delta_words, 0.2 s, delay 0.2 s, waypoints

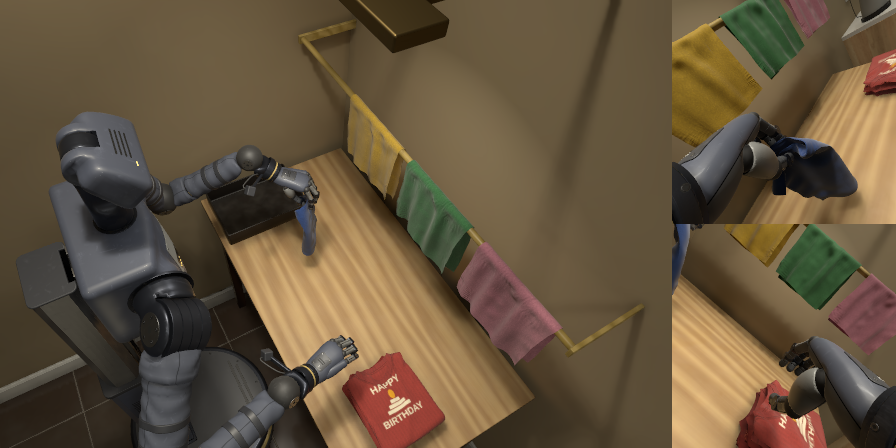R 58 1245 493, 36 87 34, 63 -50 59, 44, tips 15 17 124, 21 76 125, 4 76 125, -13 76 122, -28 79 110. L -38 1160 920, 33 94 -5, -93 33 15, 0, tips 17 -43 123, 22 -58 126, 4 -58 125, -12 -52 122, -28 -54 109. Base. Camera 2248, 3 81 59, 100 -4 0

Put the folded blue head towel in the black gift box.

R right 0 tipnear 1 tipleft 1 close 1t500500500i500498500m500500500r500500500l500500500 L left 17 away 50 ccw 13 tipright 2 close 1t501487495i499510496m501503499r500500500l500499500 B500500500
